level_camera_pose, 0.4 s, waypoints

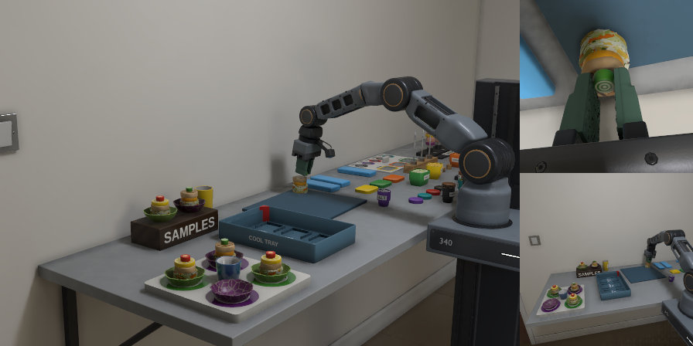R 147 521 2250, -15 98 11, -61 0 -79, 16. Base. Camera 609, 0 23 97, 100 -1 0
R537630812485598511439500421016 B500500500

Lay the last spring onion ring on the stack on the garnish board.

R533630817484598512439499421015
